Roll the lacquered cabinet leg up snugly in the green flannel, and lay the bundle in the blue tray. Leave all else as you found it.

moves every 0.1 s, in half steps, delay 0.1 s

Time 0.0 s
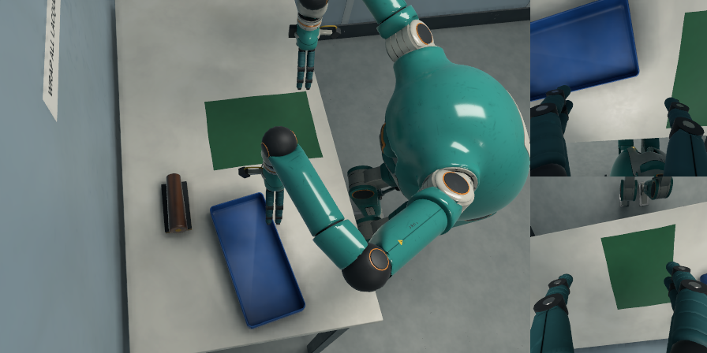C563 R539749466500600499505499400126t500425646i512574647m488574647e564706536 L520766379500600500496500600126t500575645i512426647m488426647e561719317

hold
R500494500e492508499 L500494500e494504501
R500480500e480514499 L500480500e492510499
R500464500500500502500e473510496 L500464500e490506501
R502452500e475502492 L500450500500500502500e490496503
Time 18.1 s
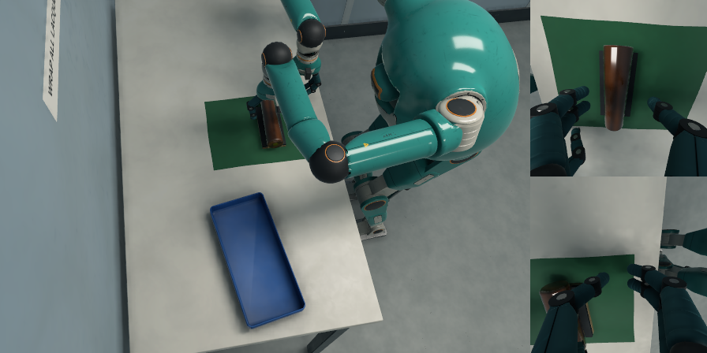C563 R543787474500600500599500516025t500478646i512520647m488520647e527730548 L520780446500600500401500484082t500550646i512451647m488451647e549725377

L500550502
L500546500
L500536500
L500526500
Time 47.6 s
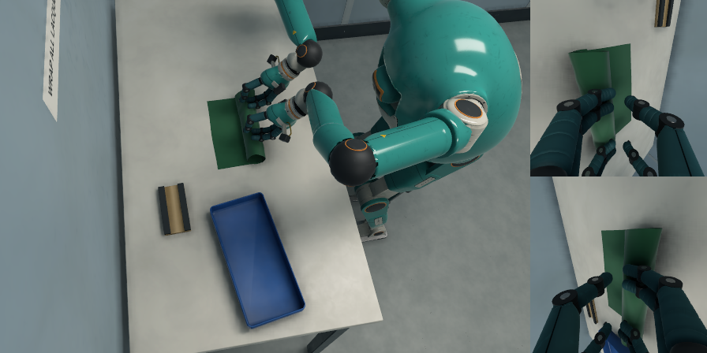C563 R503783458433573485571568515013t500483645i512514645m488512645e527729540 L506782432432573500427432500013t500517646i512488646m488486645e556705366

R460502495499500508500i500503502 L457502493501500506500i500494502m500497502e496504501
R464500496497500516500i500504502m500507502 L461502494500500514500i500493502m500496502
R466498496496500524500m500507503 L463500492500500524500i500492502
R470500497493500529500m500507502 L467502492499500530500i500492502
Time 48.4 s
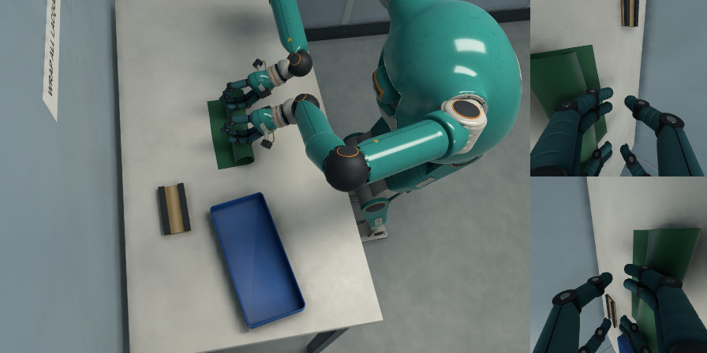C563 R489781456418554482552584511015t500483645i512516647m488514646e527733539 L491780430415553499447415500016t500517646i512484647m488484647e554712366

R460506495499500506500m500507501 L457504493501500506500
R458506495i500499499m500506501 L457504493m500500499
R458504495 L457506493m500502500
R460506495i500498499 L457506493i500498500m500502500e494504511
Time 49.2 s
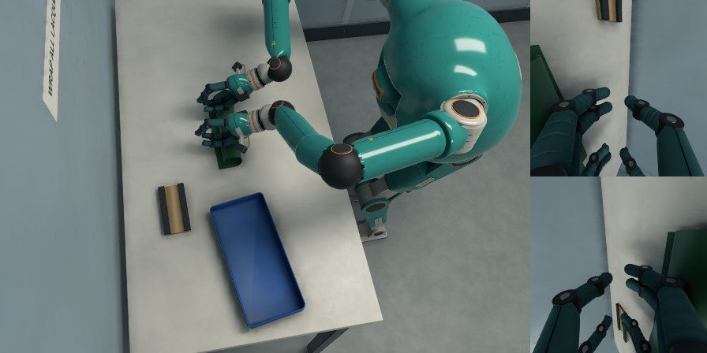C563 R473780454413546481545589510017t500483645i512516647m488518648e527733537 L473780428411546500454411500018t500517646i512480647m488484647e552715369

R506472503500500498500m500501500 L508468501501500496500
R518476503502502486500m500498499 L522476504500502486500
R534490504506502477500m500496499 L537492506500502476500e511458496
R540500505507502473500 L544500505499502471500e511458498
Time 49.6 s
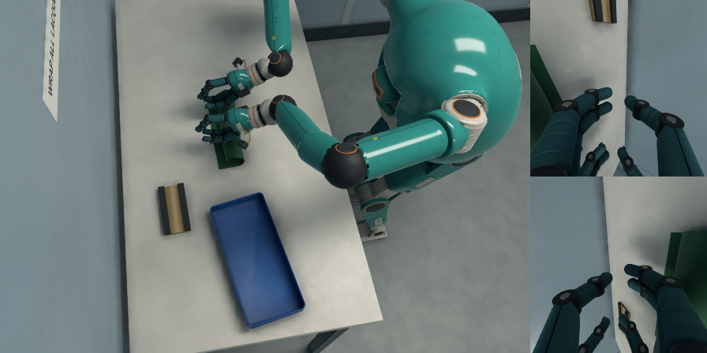C563 R475776454415550482549586510018t500483645i512516647m488520647e527730538 L476775428413550500450413500016t500517646i512483647m488484647e554710367

R541504507505502470500e500488498 L545506507499502469500e510464500
R541506507505504470500e500476498 L545506509501502470500e510468500
R537508506507502473500e499482494 L543508507501502472500e508474499
R524502502505502483500e499486496 L526502504501502482500
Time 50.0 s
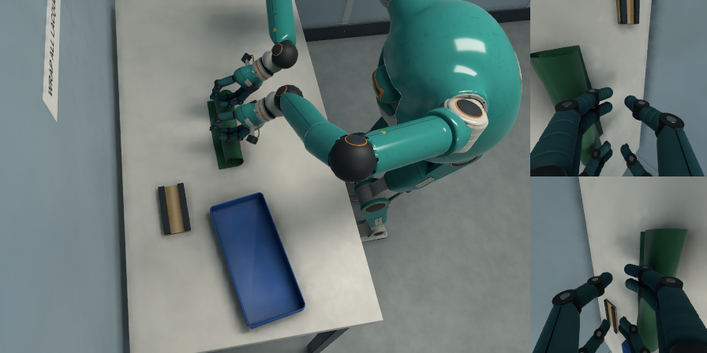C563 R483777456426566485564576512017t500483645i512516647m488517647e527726538 L484776429424565501435424501016t500517646i512484647m488484647e556703367

hold
L500500500
hold
R500502500 L502502500
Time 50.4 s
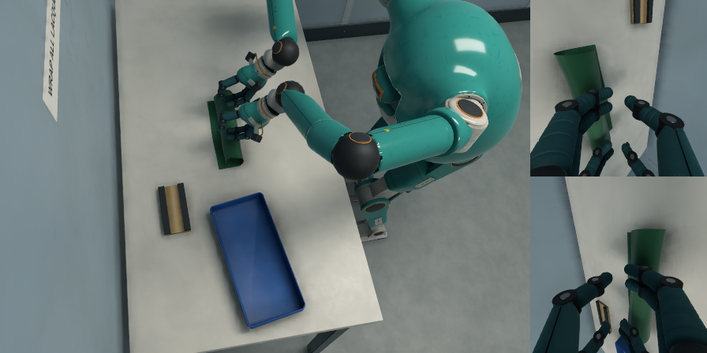C563 R487778456433573488572568513017t500483645i512516647m488517647e527724538 L489777430432573502427432502016t500517646i512484647m488484647e557700367

R507514497500496500500 L512514498500498500500
R513528494500494500500 L521526495500496500500
R511530496 L517528497500496500500
R500522500 L504522499
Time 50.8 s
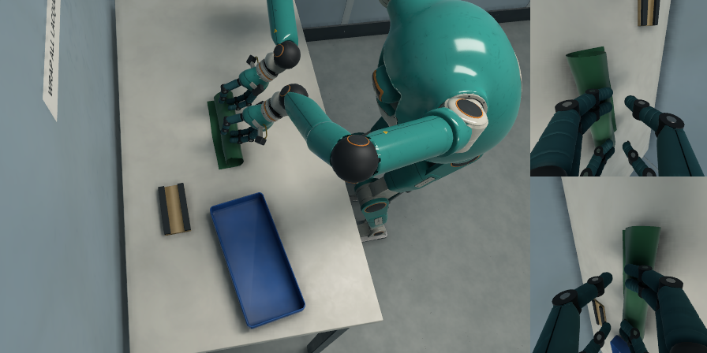C563 R489782455433573486572568515017t500483645i512516647m488517647e527726537 L492780429432573501427432500016t500517646i512484647m488484647e556702367

R482510499 L484514497i500500499
R466506496i500502501 L464506494i500497500m500499500e494502509
R459504493500500502500m500504502 L455504493500500502500i500495501e494500509
R458504495499500506500i500504501m500505502 L455502493499500506500i500494502m500496501
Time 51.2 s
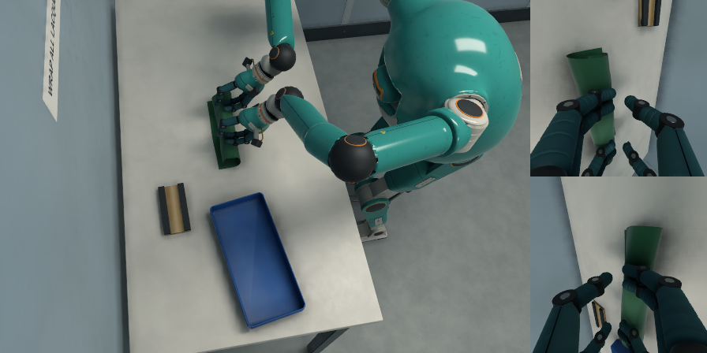C563 R485783455433573486571568515013t500483645i512513646m488512645e527727537 L488782428431573500427431500013t500517646i512488645m488487646e555704368

R464500496497500516500i500505502m500506503 L461502494500500514500i500494502m500496501
R468498497494500525500m500507503 L465500492500500524500i500493502m500495501
R470500495493500531500m500507502 L467500493499500532500i500492502
R472502495493500531500i500504501 L469502493498500534500
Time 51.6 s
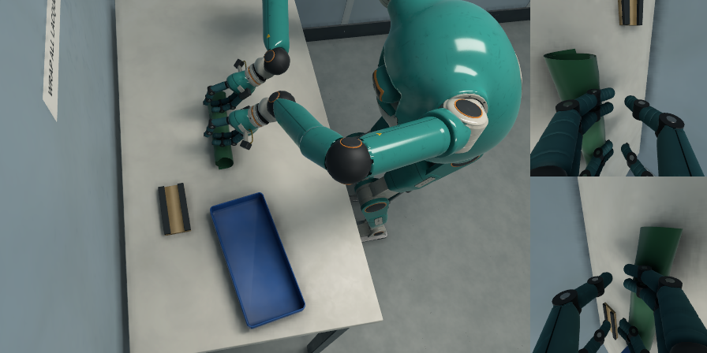C563 R477781454424562484561578513015t500483645i512516647m488514647e526729536 L479780427422563500437422500014t500517646i512486646m488485646e554707368

R470502495493500527500m500506501 L467504493501500531500i500493502m500496501e491536503
R470504495496498524500 L467504493500500522500i500493502
R480502497498498514500m500506501 L478502496500500512500
R494496499499500504500m500507501 L492498499m500497501
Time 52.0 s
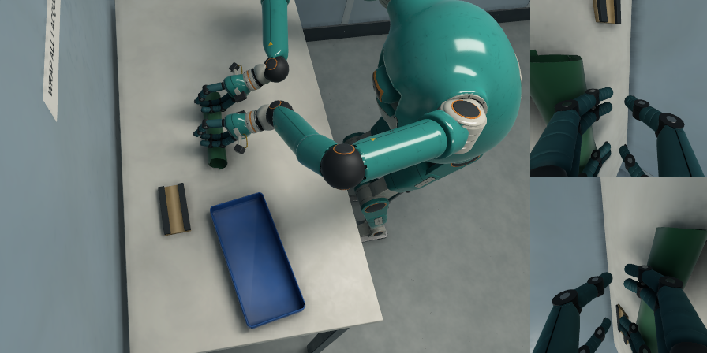C563 R471780453414547481545588510016t500483645i512516647m488515647e527733536 L472779426412547500453412500016t500517646i512484647m488483647e553713368

R502482498501502496500 L504482501501500496500
R510472500502502488500i500500499 L512470500500500488500m500500501
R518478503504502478500i500498499m500501500 L520478503500502478500i500501500m500502500
R526496504508502467500m500496499 L528496505499502467500i500504499m500503499
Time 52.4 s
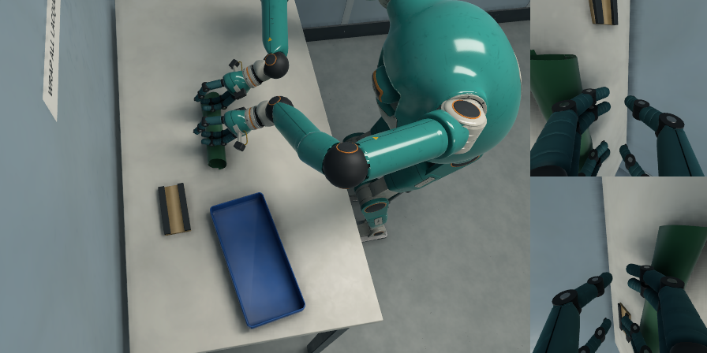C563 R472777453415550482549587510020t500483645i512519647m488521647e526731536 L473776426414550500450414500020t500517646i512479648m488481647e554710367

R528504505508502463500i500498500e499484494 L532506505500502462500e509456510
R526508504508502465500m500496499e499472494 L530506505500502464500i500503499e506460511
R518506503504500476500 L519504505500502478500i500502499e503480507
Le501490504
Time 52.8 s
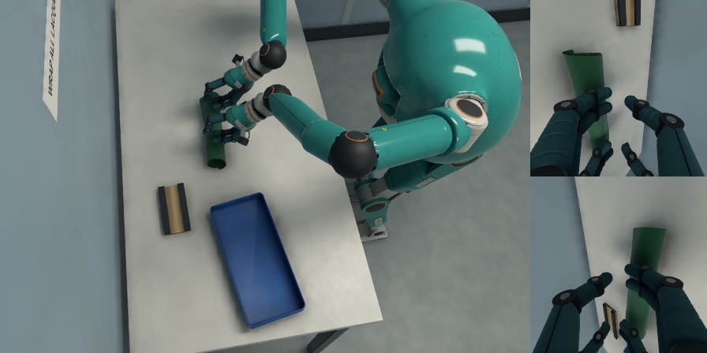C563 R478778454432572487570570514017t500483645i512516647m488517647e526725535 L480776427430572501428430501017t500517646i512483647m488484647e556702369

L500502500500500498500
hold
hold
R494516501 L498516502500498500500
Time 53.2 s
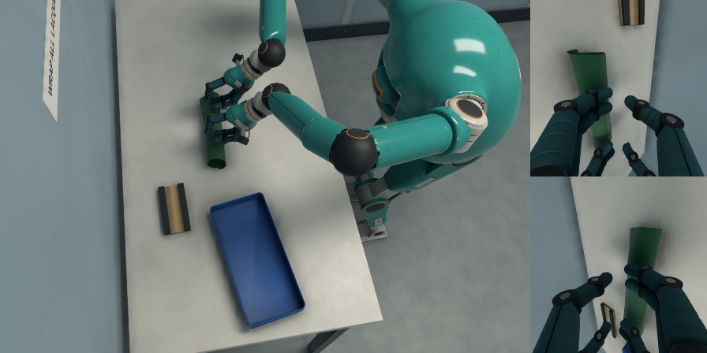C563 R478778454433573487572568514016t500483645i512516647m488516646e526724535 L481777427432573501427432502016t500517646i512484646m488484647e556700369

R490532500 L496530501
R492532501 L494530501
R494520499 L494520499
R484510497 L482510497
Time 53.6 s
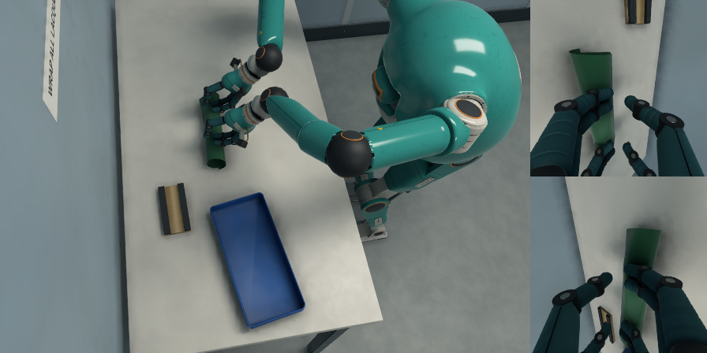C563 R477783454433573487572568514015t500483645i512515646m488514646e526726535 L480781428432573501427432501015t500517646i512486646m488485646e554704370

R468506497 L466506494
R458504495500498502500i500504501m500504502 L455504493500500502500i500496502m500498501
R459502493499498508500m500505502 L455502493501500506500m500497501e492512513
R464500494497500518500i500504501m500505502 L461500492501500518500i500495502m500497501e495514505
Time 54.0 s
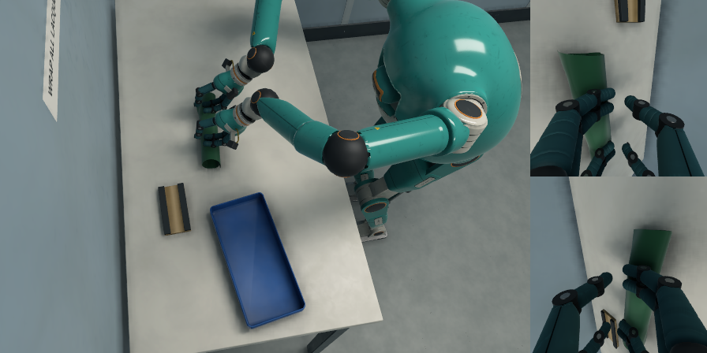C563 R471783453433573486571569514014t500483645i512514646m488513645e526727534 L474782427431573501427431501013t500517646i512487645m488486646e553706372

R468498495496500526500i500504501m500505502 L465500492499500528500i500494502m500497501e494530497
R470500497493500531500m500505502 L467502493499500532500e496542489
R472500495493500533500m500506502 L469502493501500533500e495542491
R484502497496500522500 L483502495501500520500i500495501
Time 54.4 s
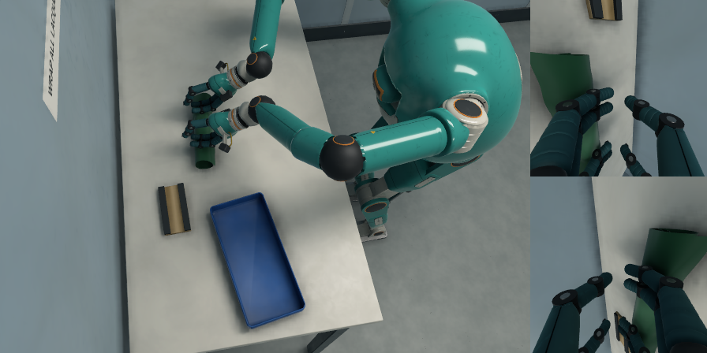C563 R463781452419557484556582511015t500483645i512516646m488514647e526730533 L465780426418557501443418501015t500517646i512485647m488485646e552710372

R494498497 L494498497i500494501m500497501
R500488500m500506501 L500488498
R500480500 L500478498500500502500
R500482500i500499500m500502500 L500482500i500499500m500501500
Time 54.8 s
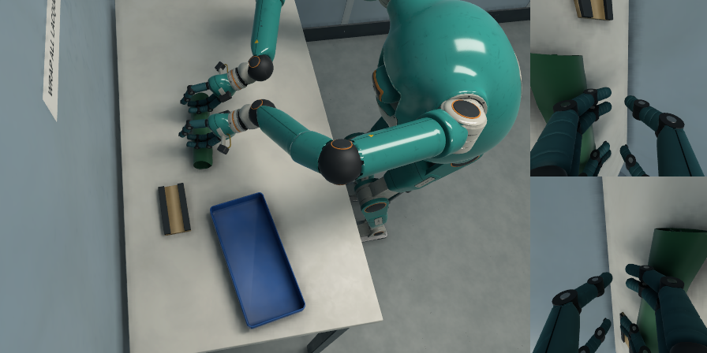C563 R462780452416552483551586511018t500483645i512518647m488518648e526732533 L463779425415552501448415501018t500517646i512482647m488483647e552713371

Rm500498499 Li500503499m500501499
Ri500498500m500496499 L500500500
Li500503499
R502498500500500498500t500495500i500504500m500503500 L502496500500500498500t500504500i500498500m500496500
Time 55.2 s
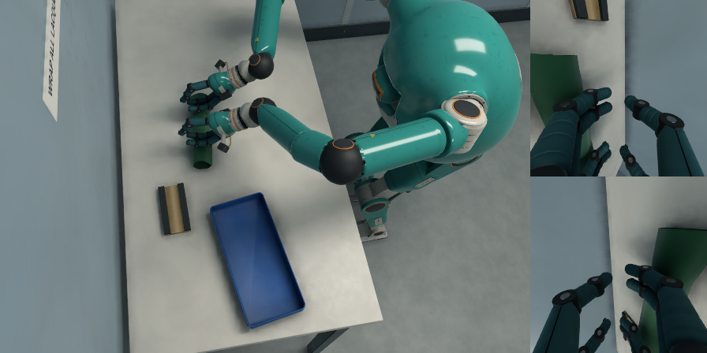C563 R462777452416551483550586511018t500483645i512517647m488518647e526730533 L463776425414552501448414501017t500517646i512482647m488484647e552712370

R510484504500502488500t500487500i500513500m500512500 L510484500500498488500t500513500i500489500m500488500
R517472505502504478500t500479500i500521500m500520500 L520472499500498478500t500520500i500480500m500480500
R517478505503506470500t500478500i500523500m500522500e500480500 L520478499501500470500t500523500i500477500m500477500e508446511
R514490500504506464500e498470486 L514492500502500464500
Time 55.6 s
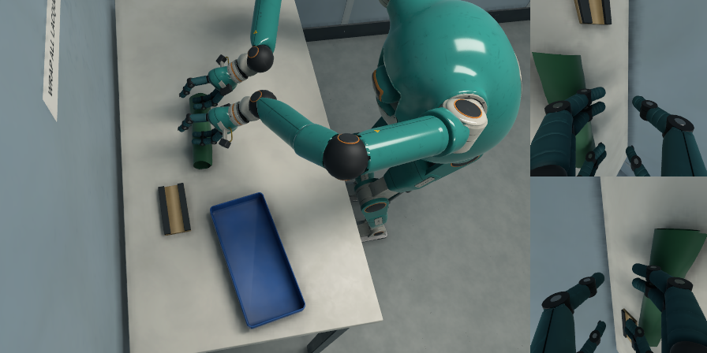C563 R464774453422560485560580510046t500467646i512531647m488530647e526727534 L466773425421561500439421500045t500532646i512470647m488470647e553707370

R510502500504508462500 L508502501500500464500
R508500499504508462500 L508502501500498462500
R508504499504506462500 L510504502500498462500
R506502499504506462500 L510504504500500464500
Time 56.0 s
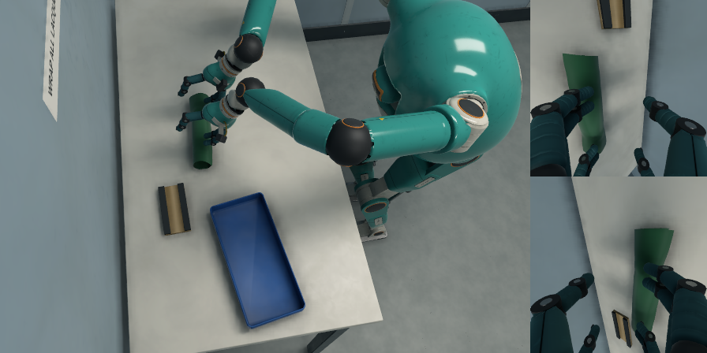C563 R467774453441580491580560508069t500456645i512543647m488542647e525722530 L469773425440580500420440499069t500544646i512457647m488457647e553700375

R506502499504506462500 L508508501500500462500
R506502499504506464500 L508506501502500462500
R506504499504508464500 L508506501502500462500
R506504501504508464500 L508506499500498464500
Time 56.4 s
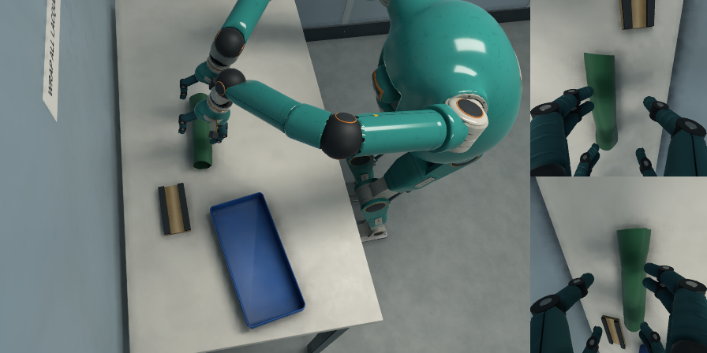C563 R469775453465594496593535506070t500456645i512543647m488542647e525721523 L471774425465594500406465499070t500544646i512457647m488457647e550702380

R506504499504506464500 L506506501500498464500
R506504499504506466500 L506506501500500465500
R504502499504504478500 L506504501500500478500
hold
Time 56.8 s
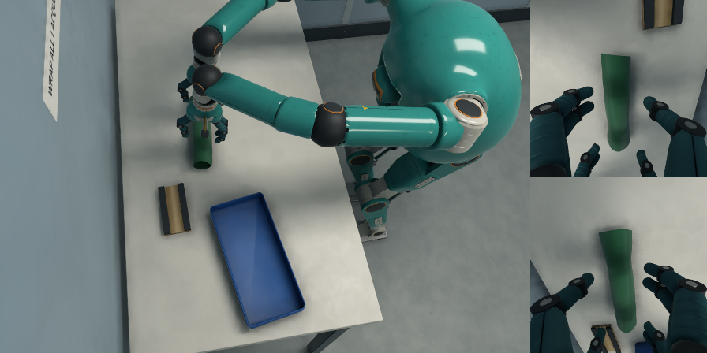C563 R471776453490600499600510502070t500456645i512543647m488542647e525721511 L473776426490600500400490499070t500544646i512457647m488457647e546710391

L500500500
hold
R500502502
R501502504 L501500504 B501500501
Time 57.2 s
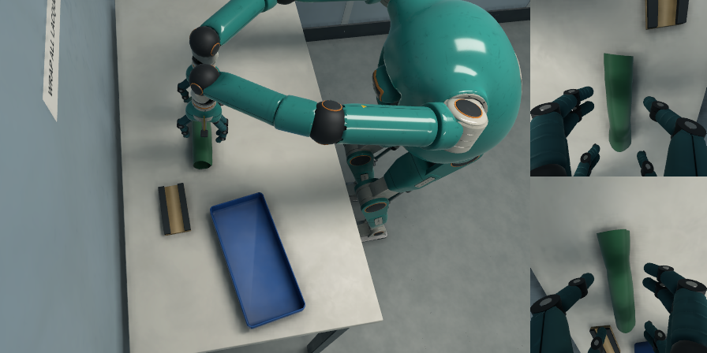C563 R471776453491600500600509502070t500456645i512543647m488542647e525721509 L473776426492600500400492498070t500544646i512457647m488457647e546711393

R505500509 L503500509500502500500 B502501502
R506500515500502500500 L504500515 B504502504
R507502521500504500500 L507500519500502500500 B506502506
R510502526 L508500526500504500500 B507503508
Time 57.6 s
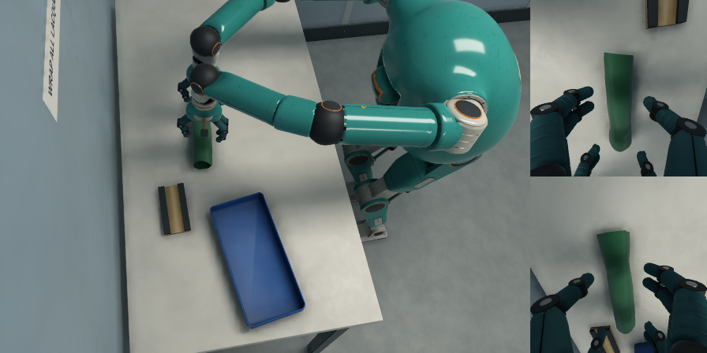C563 R471776453491600500600509502070t500456645i512543647m488542647e524722511 L473775426491600500400491498070t500544646i512457647m488457647e545710393

R513500531500504500500 L509502530500504500500 B508503510
R516500533500506500500 L510500534500504500500 B509504511
R519500540e500494553 L513500539500504500500 B511504512
R520500545500504498500 L514500544500506500500 B512504513
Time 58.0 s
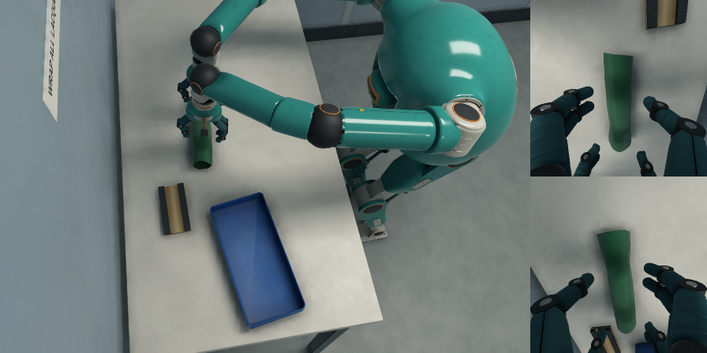C563 R471776453490600500600510501070t500456645i512543647m488542647e519722515 L473775426491600499400491498070t500544646i512457647m488457647e544710390

R521500547500506498500 L515500546500506500500 B513505515
R522500550500508500500 L515500551500506500500 B513505516
R523500551500508500500 L517500551502506500500 B514506516
R525502556500506498500 L519500556502508500500 B514506517
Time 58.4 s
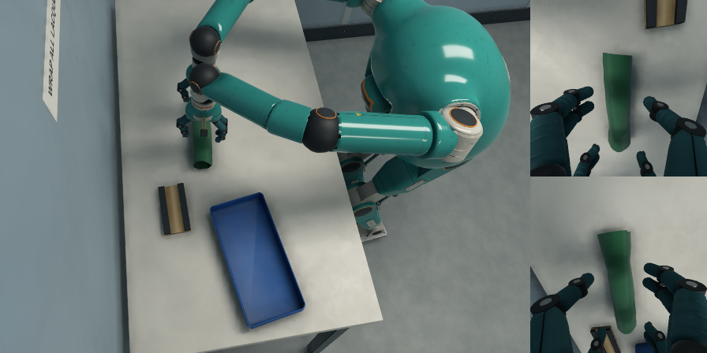C563 R471776453490600500600510501070t500456645i512543647m488542647e512721519 L473776426491600500400491498070t500544646i512457647m488457647e542709387

R525502556501506498500 L517500554500508500500 B515506517
R526500557500508500500 L520500555500508500500e498488531 B515506517
R525500557500508500500 L519500557500506500500e497490532 B515506517
R526500554501506498500 L519500556500506500500 B515506518
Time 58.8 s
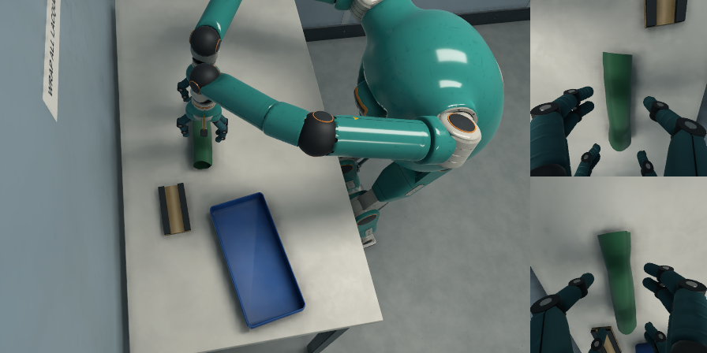C563 R471775453490600500600510501070t500456645i512543647m488542647e505720523 L473775426491600500400491499070t500544646i512457647m488457647e540707384

R529504555501506498500 L521506553501508498500 B515506518
R523494552500506500500 L515492551500508500500 B514505516
R523502550501506498500 L516500550500506500500 B514505515
R521500548500506500500e519488547 L516500550500506500500 B513505515
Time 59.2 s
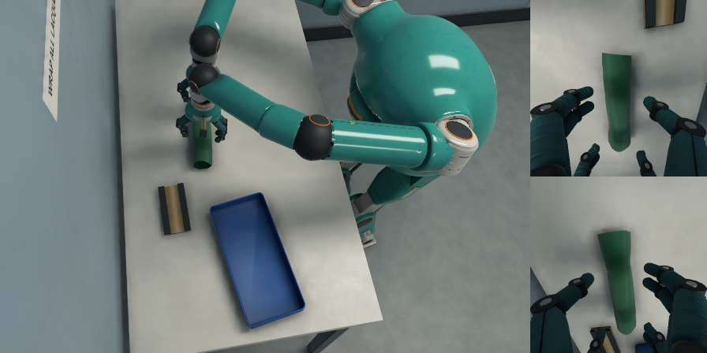C563 R471776453491600500600509502070t500456645i512543647m488542647e500720525 L473776426491600500400491499070t500544646i512457647m488457647e537706381

R520502544500506500500e519488546 L515500544 B512505514
R519500540501506498500e518492541 L515500540501504498500 B511505513
R517500537501506498500e516492535 L514500536500506500500 B510504511
R515498532500504500500 L510500532 B509503510
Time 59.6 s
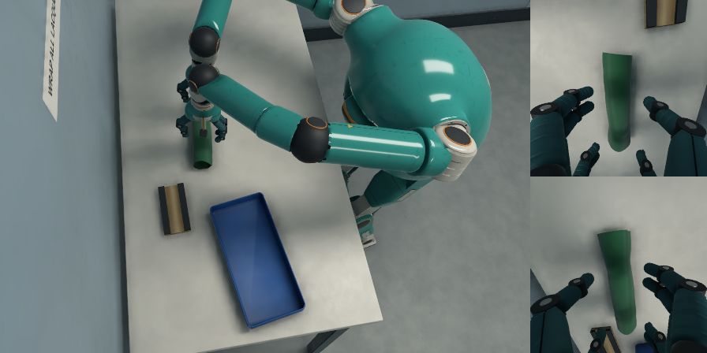C563 R471776453491600500600509501070t500456645i512543647m488542647e496718525 L473775426491600500400491498070t500544646i512457647m488457647e536706379

R513502527 L508502527500504500500 B507503509
R508498521500502500500 L507498520 B506502507
R509500515 L507500514 B504502505
R506500511500502500500 L504500511500502500500 B503501503
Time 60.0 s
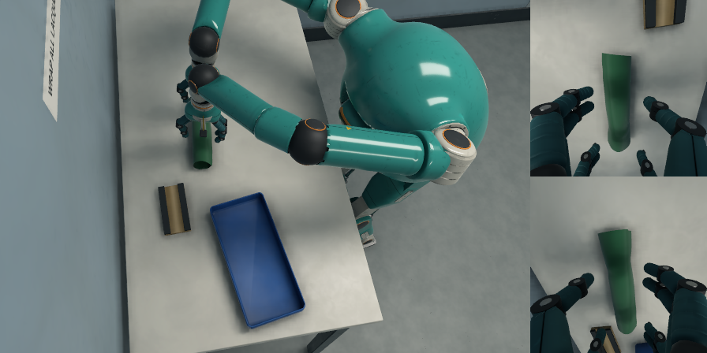C563 R470776453491600500600509502070t500456645i512543647m488542647e494716526 L473776425491600500400491498070t500544646i512457647m488457647e535706378

hold
L499498502
hold
L500500500
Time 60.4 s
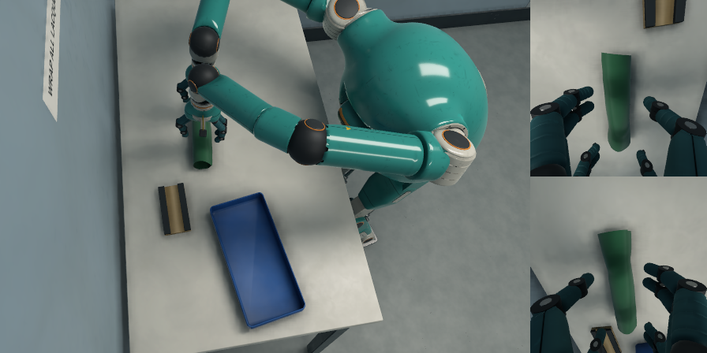C563 R471776453491600500600509501070t500456645i512543647m488542647e494716526 L473776426491600500400491499070t500544646i512457647m488457647e534706378

hold
hold
R498524499500494500500t500501500i500499500m500500499 L500524500500492500500t500499500i500501500m500501500
R498548499500486500500t500505500i500497500m500497500 L501548498500486500500t500496500i500503500m500504500
R496556498501488498500t500503500m500498500 L498558499500490500500t500497500m500503500
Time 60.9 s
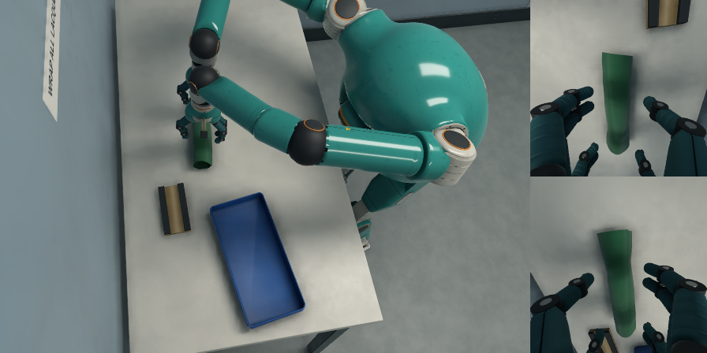C563 R471778453491600500600509503069t500456645i512543647m488542647e494717526 L473777426491600500400491497070t500544646i512457647m488457647e534706378

R496550498t500504500i500497500m500497500 L498552499500494500500t500496500i500503500m500503500
R496546500t500499500i500499500m500499500 L498548499t500500499i500501500m500501500
R496546500t500499500 L496544498
R496536498t500499500 L496534500t500501500
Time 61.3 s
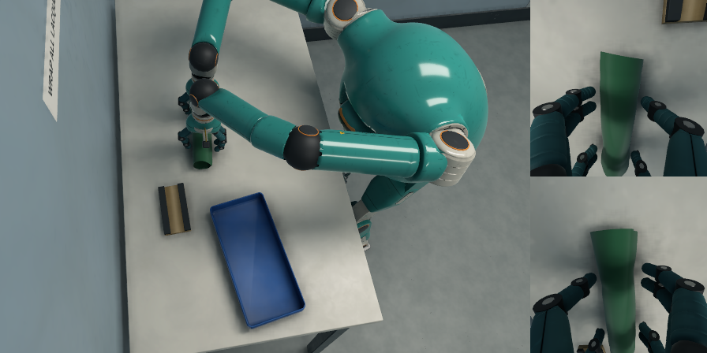C563 R470789453492600500599508508063t500460646i512540647m488540647e493722525 L472789425491600499401491491063t500540646i512460647m488460647e533713379

R498522499 L497524501
R500510500 L500512500
L500504500
hold
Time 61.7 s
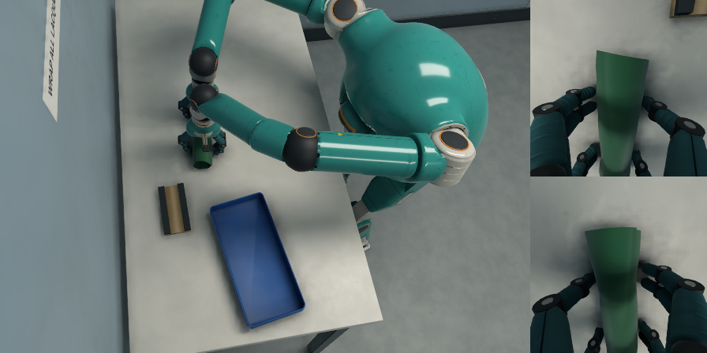C563 R469794453492600500599508508064t500459645i512540647m488539646e493724525 L472794425491600499401491491064t500541646i512461647m488461646e533716380

Rm500501500 Lm500499500
Rt500504500i500496500m500496500 Lt500496500i500504500m500504500
R499506502499500502500t500512500i500488500m500488500 Lt500488500i500512500m500512500
Rt500512500 Lt500488500
R497504501t500511500i500488500m500488500 Lt500489500i500512500m500511500
